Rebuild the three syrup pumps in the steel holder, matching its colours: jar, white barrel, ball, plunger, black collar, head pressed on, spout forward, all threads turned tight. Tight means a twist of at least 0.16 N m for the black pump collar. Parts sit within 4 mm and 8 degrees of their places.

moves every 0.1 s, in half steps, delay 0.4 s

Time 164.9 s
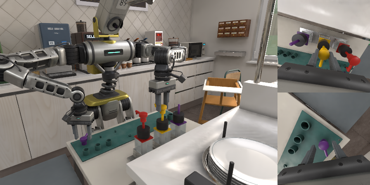C517 R431610431501600500400501510055e370520415 L522570421500600499422500438032e552518487

R501500496500500500485
hold
hold
R501500498
R501500498502500501484
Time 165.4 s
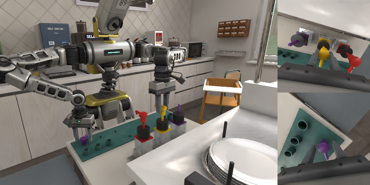C517 R431612431501600500400501510055e371521414 L522571421500600498422499438032e552519487

hold
hold
hold
hold
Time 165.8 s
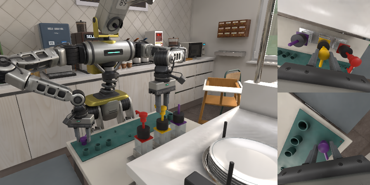C517 R431612432501600500400501510033e371521414 L522571421500600498422499438032e552519487

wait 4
R502502497
R504502495
R505502494
hold
hold
L502528501
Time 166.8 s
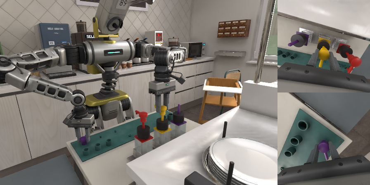C517 R431612431501600500400501510033e371521414 L522571421500600498422499438032e552519487

L502520501
L502512501
L502504501
hold
L500502500503500500516
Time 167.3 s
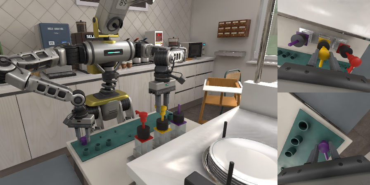C517 R431612431500600500400500510033e371521414 L522571421500600498422499438032e552519487

hold
L500502500
hold
R502500497
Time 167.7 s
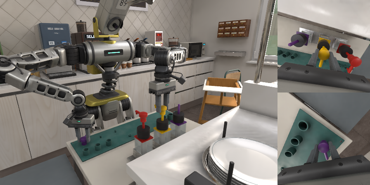C517 R431612431500600501400500510033e371521414 L522571421500600499422500438033e552519487

R502488497
R505474496 L500498500
R514464501498496499500 L500488500
R531460506498492499500 L500476500500500500540
R554458519500488500500 L501468506500500500540
